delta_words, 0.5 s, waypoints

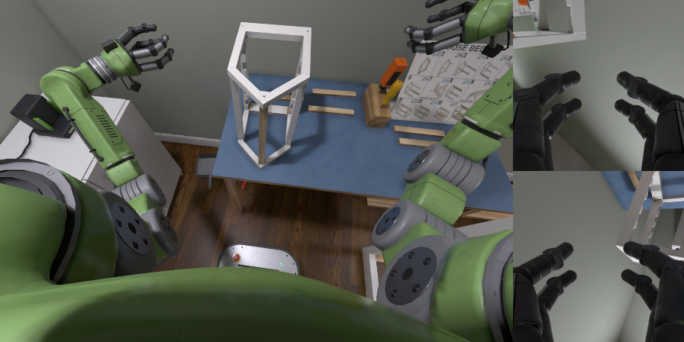R 382 274 508, -47 52 71, -62 38 -69, 55, tips 19 -35 147, 18 36 147, -18 36 146, -18 -36 147. L -260 343 559, 74 -3 67, -67 -2 74, 40, tips 19 28 146, 18 -28 146, -18 -28 147, -18 28 146. Base. Camera 733, 0 90 44, 100 0 0

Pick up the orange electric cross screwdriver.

R right 40 down 10 away 24 tipnear 14 cw 20 tipleft 26 open 1t500500500i500500500m500500500r500500500 L right 0 open 1t500501500m500499499r500500500 B500500500
